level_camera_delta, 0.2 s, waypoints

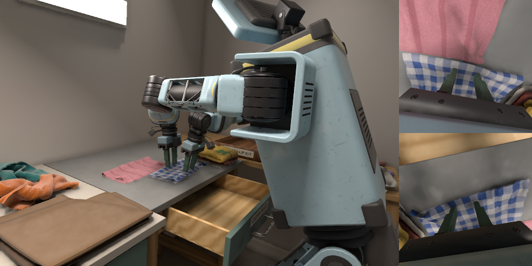R -20 350 1021, -15 99 8, -50 0 -87, 40. L -98 348 1062, 11 99 -5, 49 0 87, 40. Base. Camera 1192, 1 19 98, 100 -7 0

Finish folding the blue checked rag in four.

R500501500 L500500500
